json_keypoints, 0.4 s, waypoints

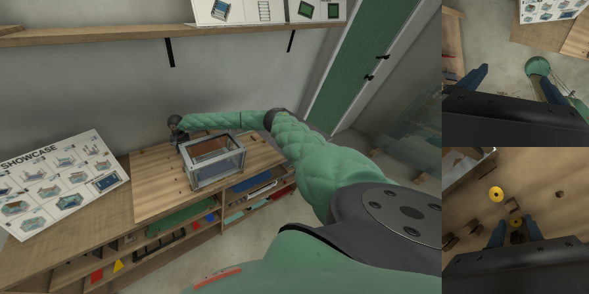R 822 -118 883, 0 0 -100, 26 97 0, 40. L 496 602 1434, 0 0 -100, 0 -100 0, 110. Base. Head -27 43. Camera 135 -33 1537, 64 -33 -69, -45 -89 1
{"right": {"points": [821.9, -118.1, 1003.0, 814.5, -146.9, 882.9, 830.1, -88.6, 883.1]}, "left": {"points": [496.1, 602.3, 1554.0, 495.9, 537.1, 1434.1, 495.9, 667.1, 1433.9]}, "base": [0.0, 0.0, 0.000], "head": [-0.470, 0.756]}

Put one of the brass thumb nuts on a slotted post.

{"right": {"points": [820.8, -118.2, 999.3, 818.6, -127.5, 879.2, 823.9, -107.9, 879.3]}, "left": {"points": [496.1, 602.2, 1554.0, 495.7, 537.0, 1434.2, 495.7, 667.0, 1433.9]}, "head": [-0.467, 0.755]}
